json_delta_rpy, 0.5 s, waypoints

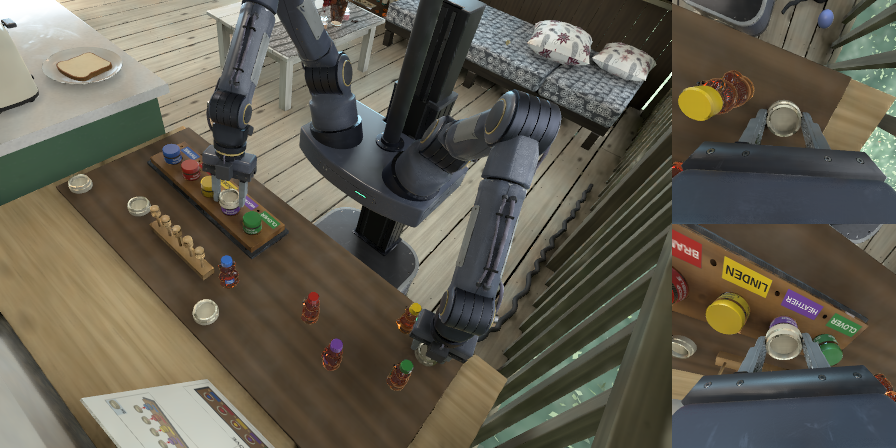R 497 -107 862, 18 10 -98, -51 86 0, 50. L 439 456 809, -12 -3 -99, -27 96 0, 50. Base. Camera 889 456 1577, -55 -35 -75, -66 74 13

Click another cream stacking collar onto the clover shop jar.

{"right": {"position": {"x": -0.1, "y": 0.7, "z": 9.1}, "grip": 0.56}, "left": {"position": {"x": -0.6, "y": 0.3, "z": 4.6}, "rotation": {"roll": 0.0, "pitch": -0.1, "yaw": 0.0}, "grip": 0.34}}
